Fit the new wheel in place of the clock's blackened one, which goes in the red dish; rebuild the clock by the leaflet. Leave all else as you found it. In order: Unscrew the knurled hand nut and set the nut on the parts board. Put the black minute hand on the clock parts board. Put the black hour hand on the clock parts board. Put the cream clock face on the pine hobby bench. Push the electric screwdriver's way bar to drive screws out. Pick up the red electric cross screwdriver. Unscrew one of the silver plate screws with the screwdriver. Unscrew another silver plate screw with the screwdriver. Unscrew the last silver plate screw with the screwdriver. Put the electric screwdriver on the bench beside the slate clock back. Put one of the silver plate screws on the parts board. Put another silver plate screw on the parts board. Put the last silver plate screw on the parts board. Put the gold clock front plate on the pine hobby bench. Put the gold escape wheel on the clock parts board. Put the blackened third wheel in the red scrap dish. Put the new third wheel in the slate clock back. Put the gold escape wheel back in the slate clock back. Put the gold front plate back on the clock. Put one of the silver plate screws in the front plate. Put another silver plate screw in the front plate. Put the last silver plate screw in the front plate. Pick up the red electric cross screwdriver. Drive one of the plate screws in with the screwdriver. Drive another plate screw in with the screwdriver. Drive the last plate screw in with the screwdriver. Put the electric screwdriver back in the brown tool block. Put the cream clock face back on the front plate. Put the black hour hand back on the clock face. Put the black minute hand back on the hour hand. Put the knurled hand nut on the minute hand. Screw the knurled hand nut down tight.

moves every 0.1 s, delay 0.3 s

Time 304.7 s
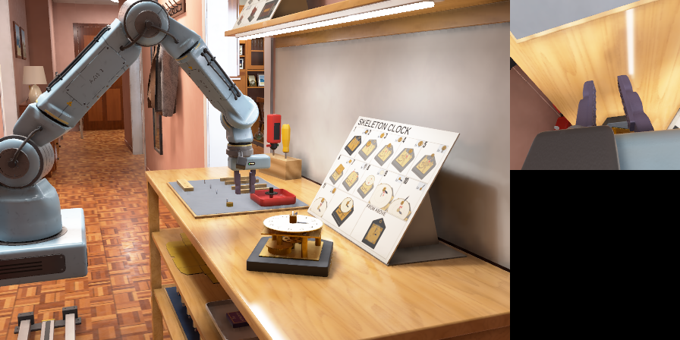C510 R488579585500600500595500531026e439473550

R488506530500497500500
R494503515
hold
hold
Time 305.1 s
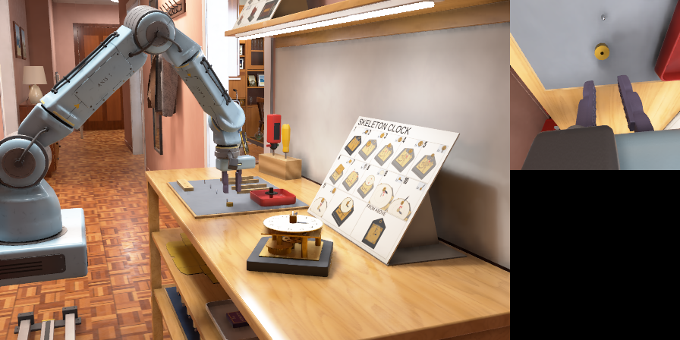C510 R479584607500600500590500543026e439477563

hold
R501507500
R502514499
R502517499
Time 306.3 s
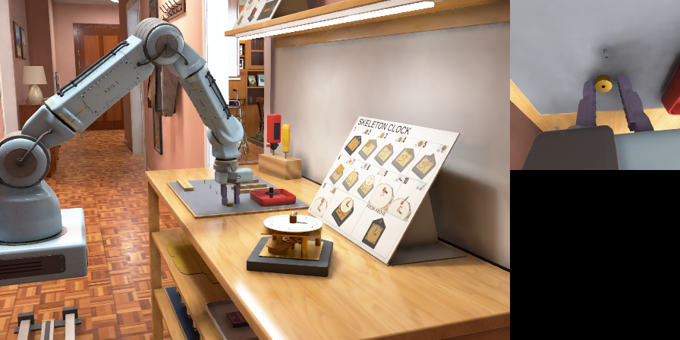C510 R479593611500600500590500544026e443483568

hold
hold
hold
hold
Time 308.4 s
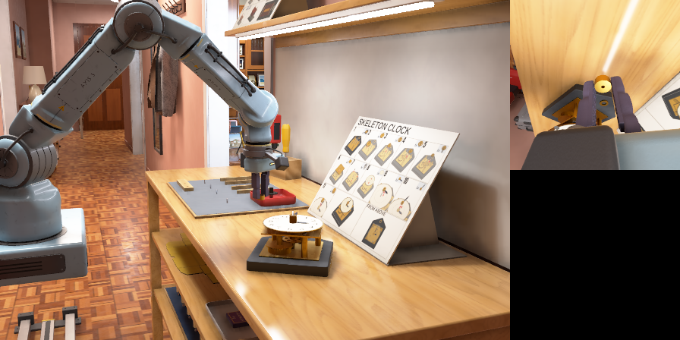C510 R502574551500600501564499577018e441475525

R520489447500492500500
R518491452500494500500
R513497466500496500500
R507503480499498500500
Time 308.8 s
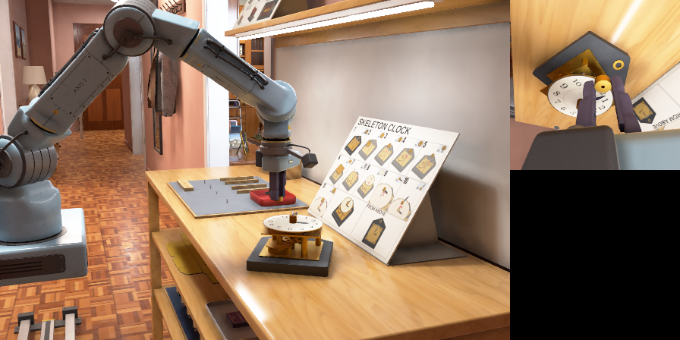C510 R512568525500600500550500587018e441479511

R503504492499499500500
hold
hold
hold
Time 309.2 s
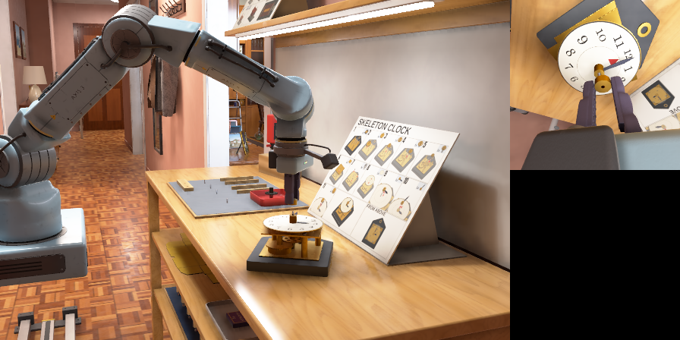C510 R518567510500600500544500590018e443484505

hold
R500502500
R500505500
R500505500
R500504501
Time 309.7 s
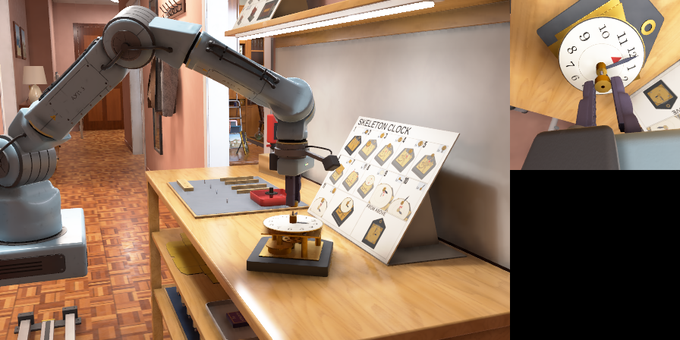C510 R518567509500600500544500590018e443484505

hold
R501501500
hold
R500500500
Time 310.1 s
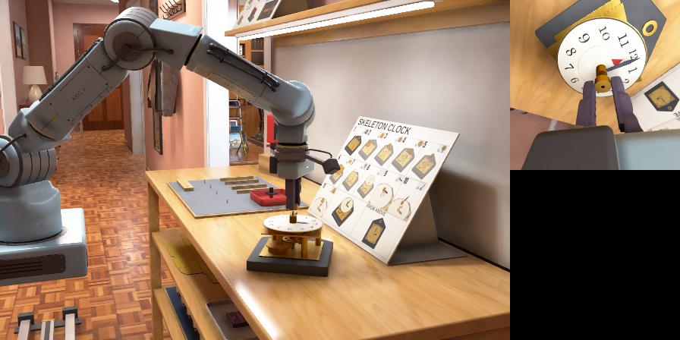C510 R518569509500600500544500590018e443485504

hold
R500502500
R500504499
R499504499
hold
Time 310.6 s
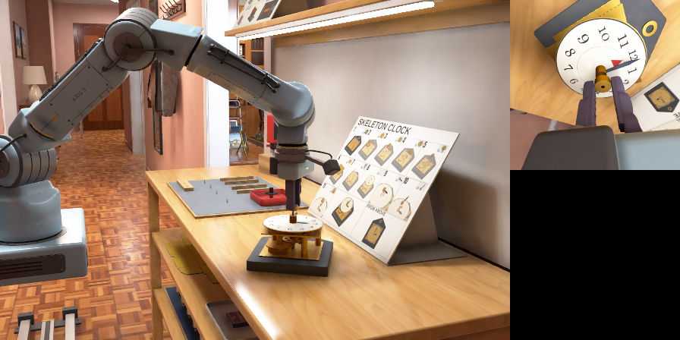C510 R518569510500600500544500590018e444485504

hold
hold
R500502501
R500504500
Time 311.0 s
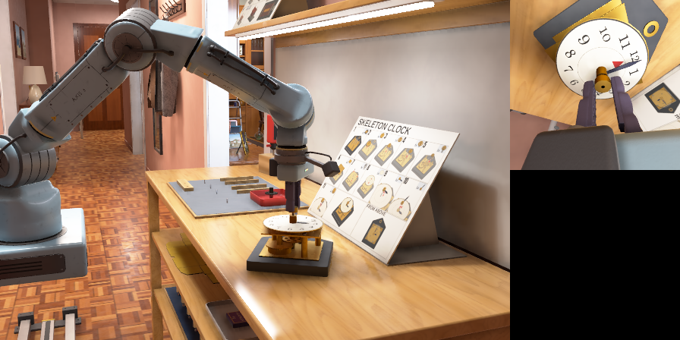C510 R518570509500600500544500590018e444485504

R500503500
hold
hold
R500500501500512500500
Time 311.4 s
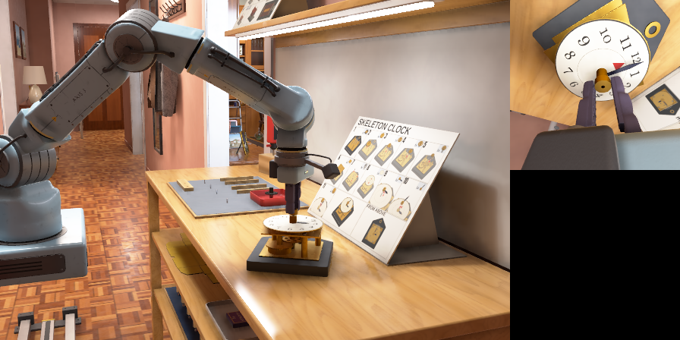C510 R518571509500600500544500590019e444486504

R499500502500525500500
R498500503500538500500
R498500504500547500500
R498500504500552500500
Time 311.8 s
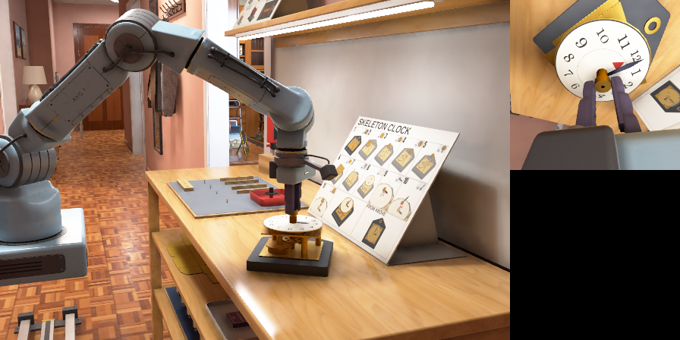C510 R518571509500600500555500584018e444485505

R499500505500554500500
R500500505500554500500
R501500505500555500500
R502500505500556500500
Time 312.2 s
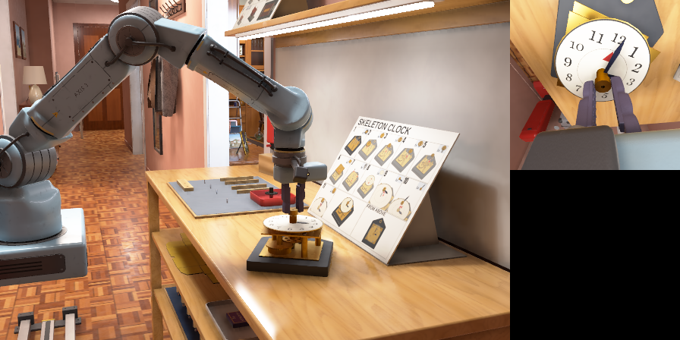C510 R517571511500600500596500528018e444483510

R502500505500556500500
R503500505500557500500
R504500504500557500500
R504500503500557500500
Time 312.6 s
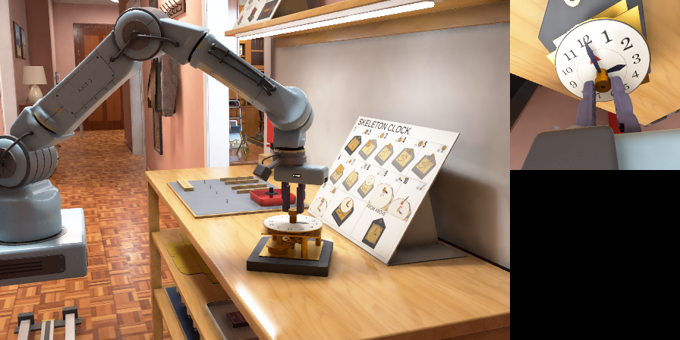C510 R517571512500600500585500448018e445482518

R505500503500557500500
R505500502500557500500
R505500501501557500500
R504500500501557500500
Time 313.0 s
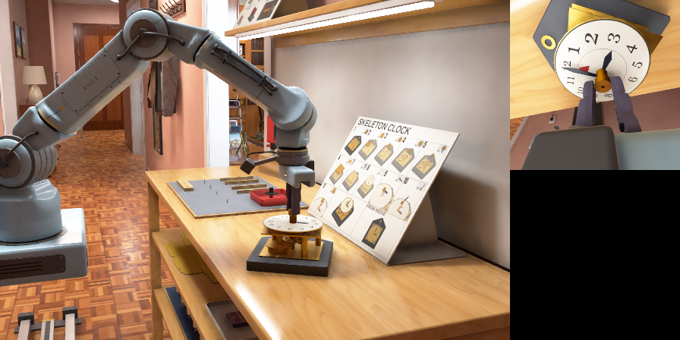C510 R519572513500600500516500401019e447482526

R504500499501558500500
R503500499501557500500
R502500499501557500500
R502500499501557500500
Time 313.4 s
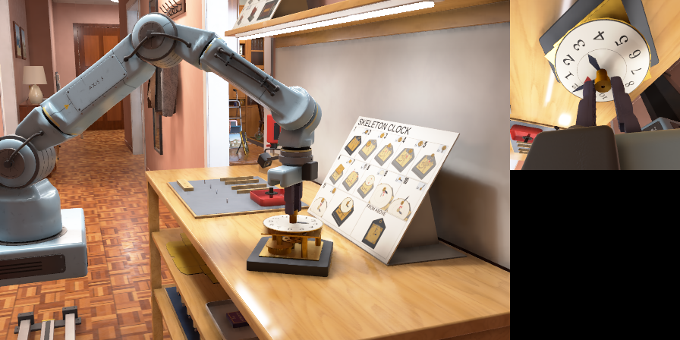C510 R521572513500600500435500424019e450484533

R501500498501557500500
R500500499501558500500
R499500499501558500500
R498500500501557500500
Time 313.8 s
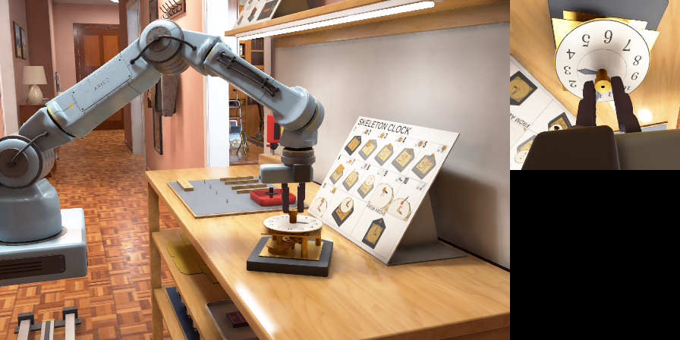C510 R521572511500600500400500499019e453487540

R498500500501557500500
R497500501501557500500
R497500502501557499500
R496500503501557499500
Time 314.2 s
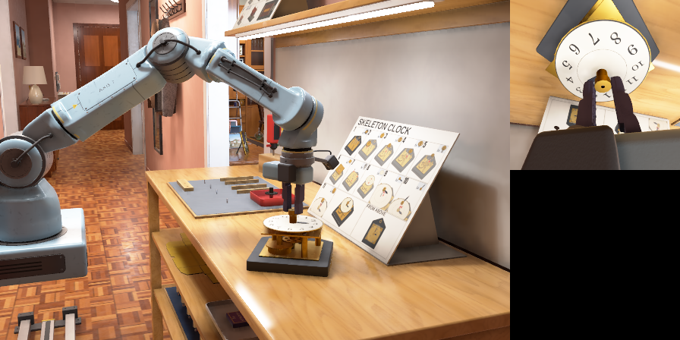C510 R520572509500600500435500576018e455491547

R496500504501558500500
R497500505501557500500
R497500506501556500500
R498500507501550500500
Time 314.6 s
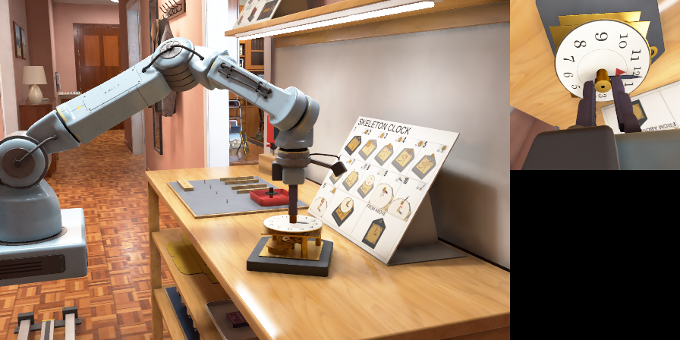C510 R518572508500600500516500599018e457496555

R499500507500538500500e504518517
R500500506500523500500e504517514
R501500505501509500500
hold
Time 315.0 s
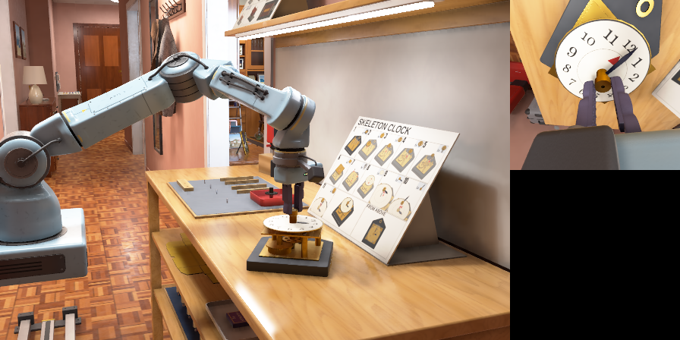C510 R517572509500600500581500559018e459503563

hold
R500500501500500500500
hold
hold
hold
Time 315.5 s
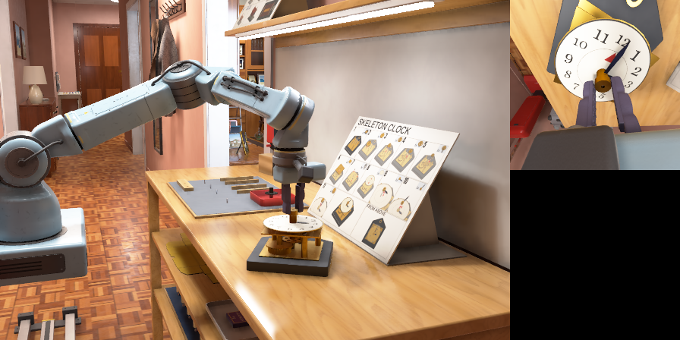C510 R517572509500600499589501546018e460508566

R500500500500500500500
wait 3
R500500500500500500510
R500500500500500500507
hold
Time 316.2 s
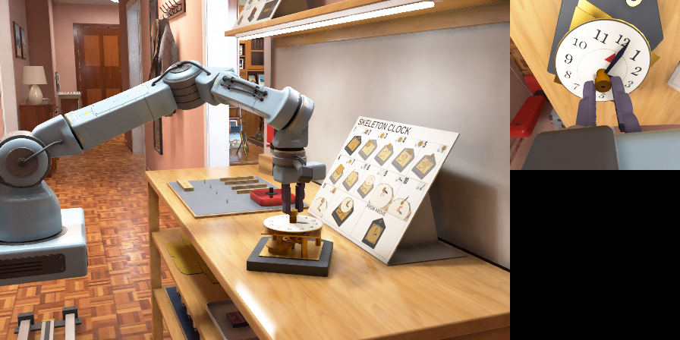C510 R517572509500600499589501546018e460508567

hold
R500500500500499500500
R501500501501490500500
R501500501501478500500
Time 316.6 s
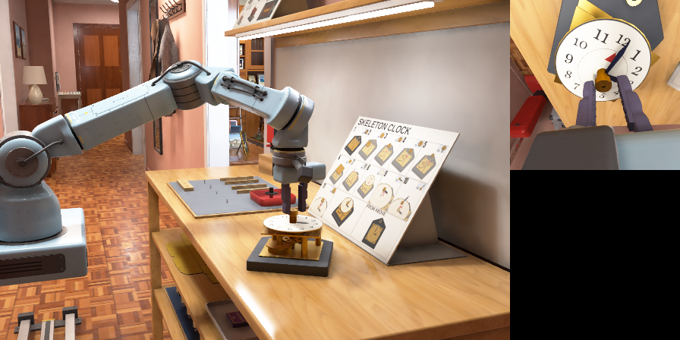C510 R517572509500600499589501546026e460508567

R502500499501464500500
R504500497500451500500
R506500497500444499500
R506500498500442499500
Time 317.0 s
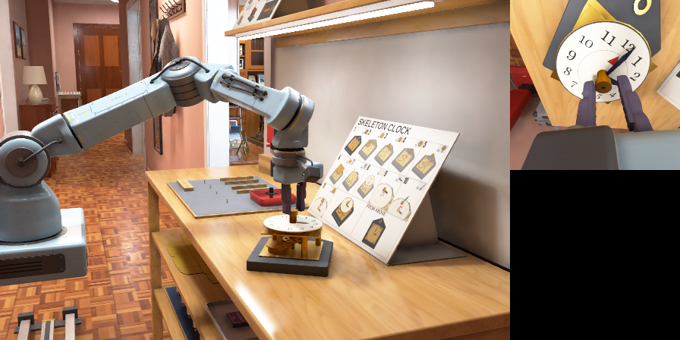C510 R517572509500600500577500564026e459506565

R507500500500442500500
R507499501500442500500
R506499502500443500500
R505499503500443500500
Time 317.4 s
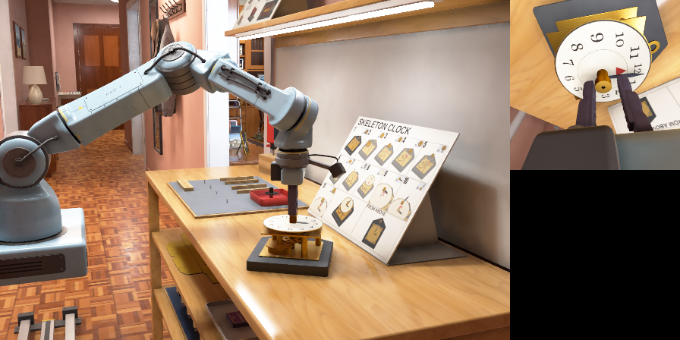C510 R519572508500600500504500600026e457498557

R505500504500442500500
R504500505500443500500
R502500505500444500500
R501499506500443500500
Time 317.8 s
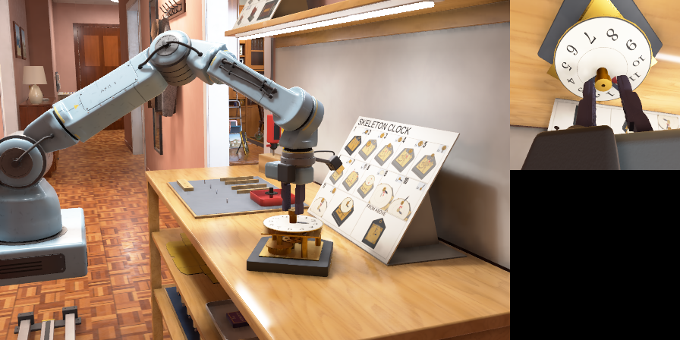C510 R521572509500600500426500568026e456493549

R500500506500443500500
R499500505499443500500
R497500504499443500500
R496499505500443500500
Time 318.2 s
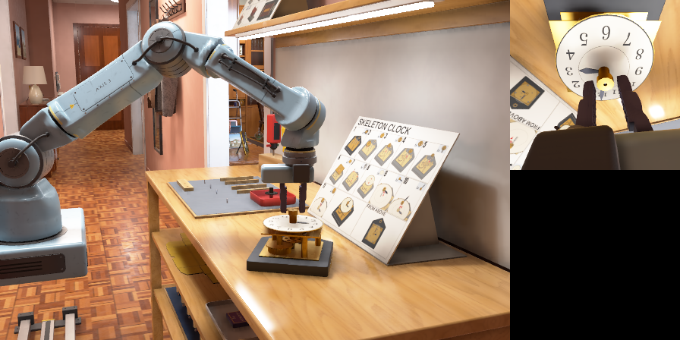C510 R522572512500600500401500488026e453489542

R495500504500443500500
R494500503500443500500
R494500501499443500500
R494500499499443500500
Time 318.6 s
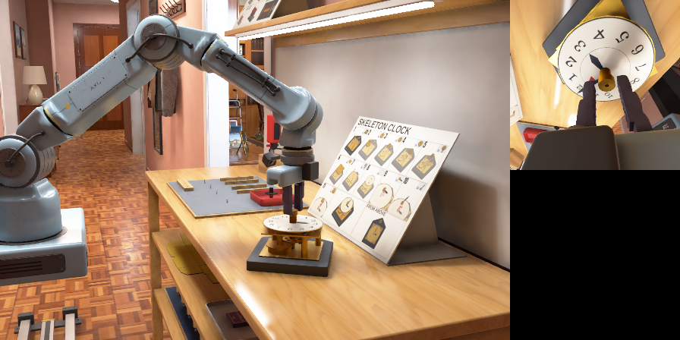C510 R521572514500600500444500417026e451485535

R494500498500443500500
R494500497500444500500
R495500496500443500500
R496500496500443500500
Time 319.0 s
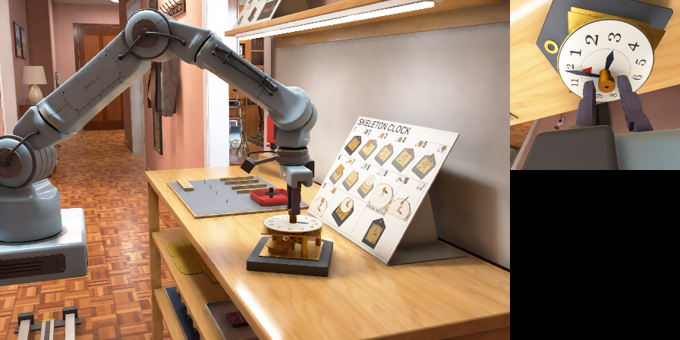C510 R518572514500600500527500404026e448482528

R497500494500443500500
R498501494500445500500
R499501494500445500500
R500500494500446500500
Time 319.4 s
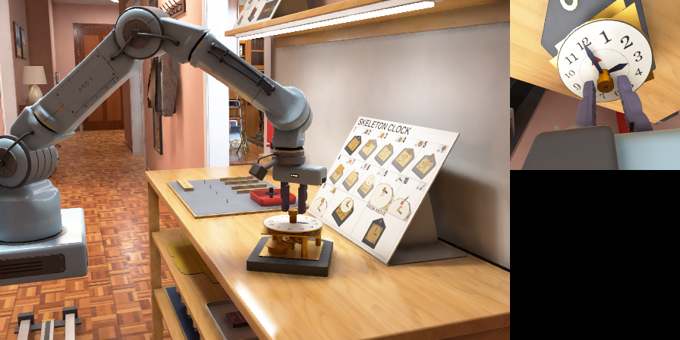C510 R516572513500600500591500458026e445481519

R502500494500447500500
R504500495500447500500
R504500497500451500500
R503500498500461500500
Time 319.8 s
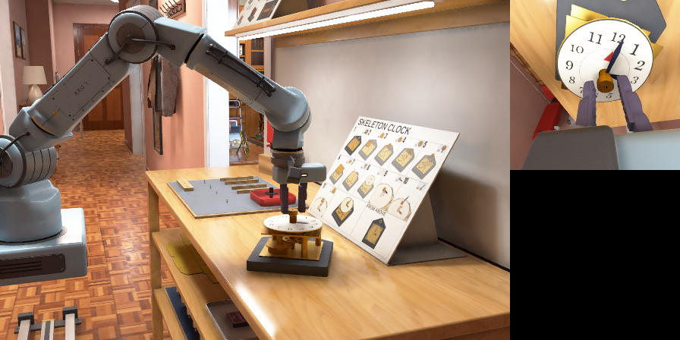C510 R516572510500600500592500538026e444482511

R503500499500473500500
R502500500500486500500
hold
hold
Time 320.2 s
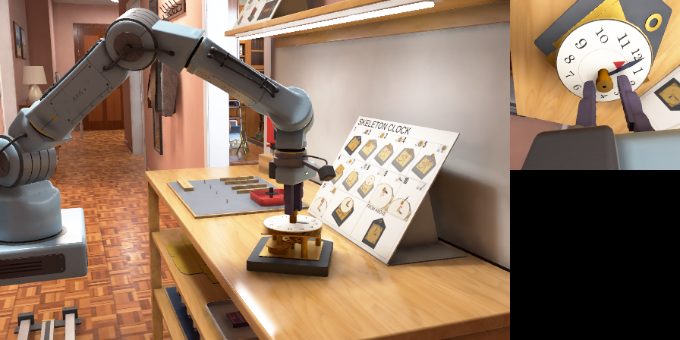C510 R518572509500600500550500587026e444485505

R500501500500501500474
hold
R500500501
hold
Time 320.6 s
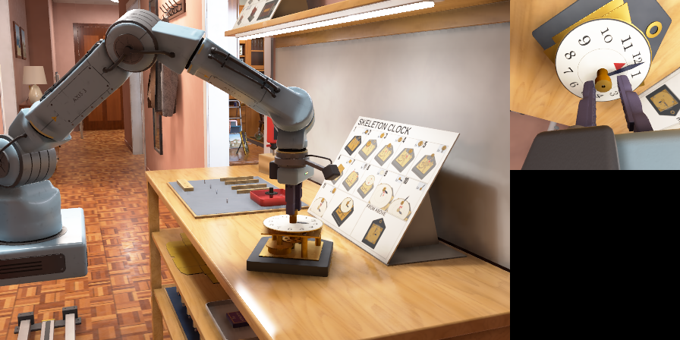C510 R518572509500600500543500590026e444486504

hold
R499500501500509500500
R498500501500522500500
R498500502500536500500
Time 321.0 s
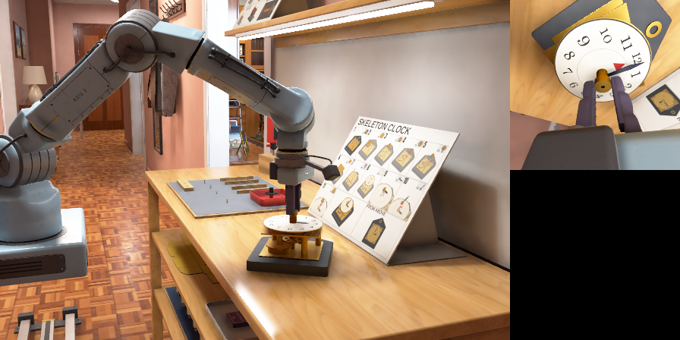C510 R518572509500600500544500590019e444486504

R497500503500547500500
R498500504500553500500
R499500505500554500500
R499500505500555500500
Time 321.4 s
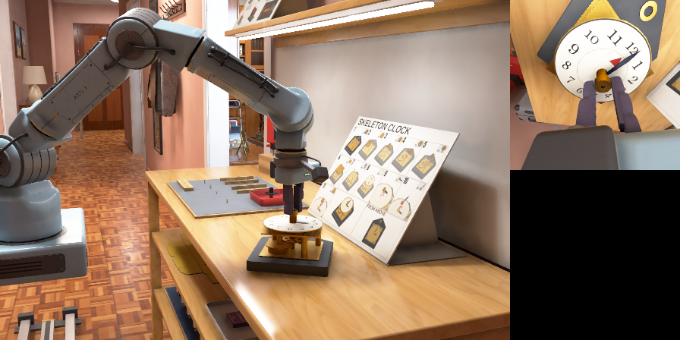C510 R517572510500600500576500565018e444484507

R500500505500554500500
R501500505500554500500
R502499505500555500500
R503499505500557500500
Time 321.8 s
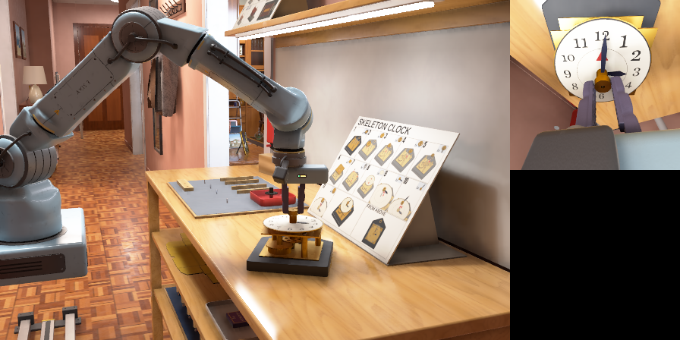C510 R517572511500600500599500488018e445482514

R504499504500557500500
R505499503500558500500
R505499503500557500500
R505499502500557500500
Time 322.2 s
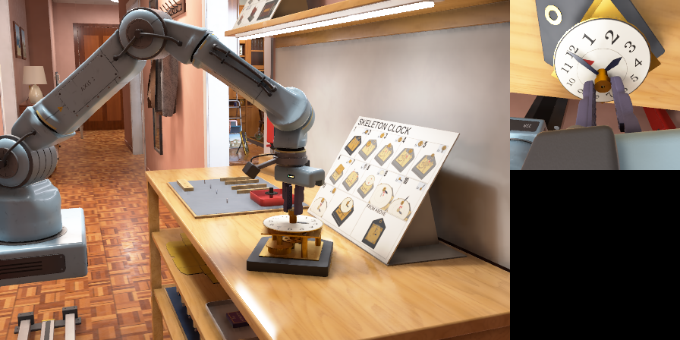C510 R518572513500600500557500418018e446481522

R505499501500557500500
R505499500500557500500
R505499499500557500500
R504499498500558500500
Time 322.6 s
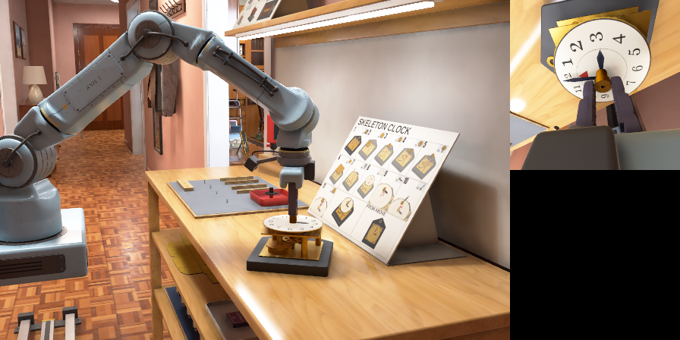C510 R519572513500600500475500403019e449483530

R503499498501557500500
R502499498501557500500
R501499497500557500500
R500499498500557500500
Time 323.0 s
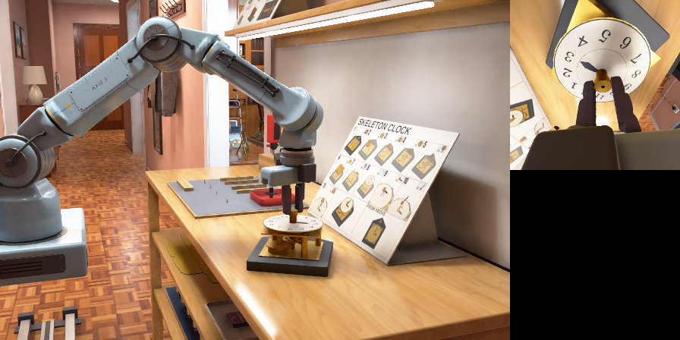C510 R521572512500600500410500457019e452486537

R499499498501557500500
R498499499501557499500
R497499499500557499500
R497499500501556500500
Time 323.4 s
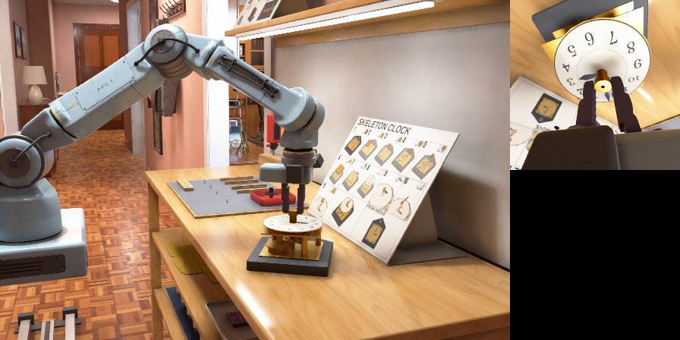C510 R521572510499600500408500540018e454490544

R496499501501557500500
R496499502501558500500e504515523
R496500504501557500500
R496500505500557500500
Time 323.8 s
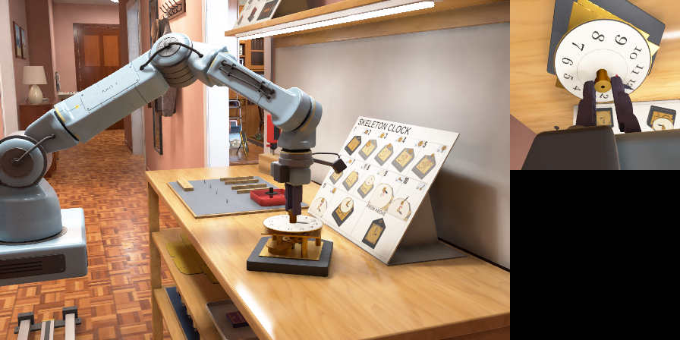C510 R520572508500600500471500596018e456494551

R496500506500557500500
R497500506501550500500
R498500506501539500500
R500500506501524500500
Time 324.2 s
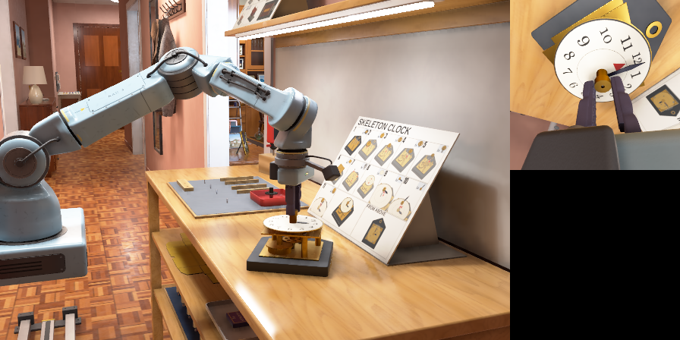C510 R518572508500600500554500584018e458501560

R500500505501510500500
hold
hold
R500500501500500500500
